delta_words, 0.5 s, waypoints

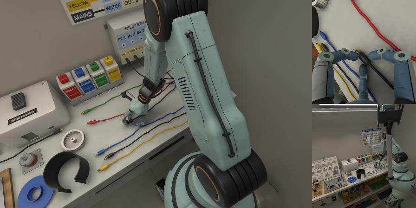R -133 687 325, -50 79 -35, 65 61 46, 26, tips 0 -22 133, 19 8 132, -19 9 132. Base. Head -32 58. Camera 695, 0 85 53, 100 0 0

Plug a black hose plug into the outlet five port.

R left 1 down 3 near 1 tipaway 0 close 13t500503500i492498501m505500501 B500500500
